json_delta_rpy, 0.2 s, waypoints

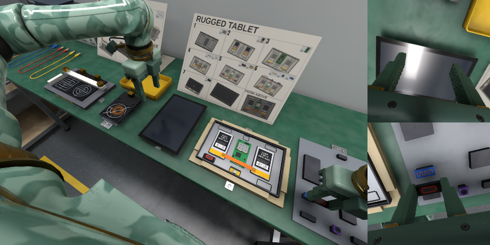R 400 -228 858, 1 0 -100, 0 -100 0, 35. L 454 320 934, 0 0 -100, 100 1 0, 66. Base. Camera 175 36 1264, 53 29 -80, 49 -87 0

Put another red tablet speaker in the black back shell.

{"right": {"position": {"x": -4.3, "y": 58.0, "z": -1.5}, "rotation": {"roll": 0.3, "pitch": 0.0, "yaw": 0.1}, "grip": 0.00}, "left": {"position": {"x": 0.0, "y": 0.2, "z": -0.1}, "rotation": {"roll": -0.1, "pitch": 0.0, "yaw": 0.0}}}
